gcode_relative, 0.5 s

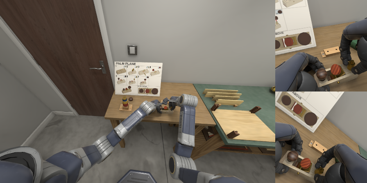R 566 -201 59, 0 1 -100, 100 0 0, 16, tips 14 30 124, 24 56 125, 7 67 126, -9 40 60, -21 40 54. L 562 -123 28, 5 -53 -85, -100 -8 -1, 32, tips 16 -23 124, 24 -69 125, 6 -69 125, -10 -43 56, -22 -42 51. Base. Head 6 43. Camera 116 8 625, 73 8 -68, 11 -99 0

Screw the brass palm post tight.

T1 G91 G1 X-2.8 Y-1.3 Z0.0 A-0.4 B0.0 C43.9 S21.8
T1 M100 (index) -1.1 2.3 0.6
T1 M100 (middle) -0.1 -1.8 0.0
T1 M100 (ring) 0.0 -0.1 2.7
T1 M100 (little) -0.1 -0.1 1.5
T2 G91 G1 X-0.1 Y-0.3 Z0.0 A0.0 B0.0 C0.0 S16.9
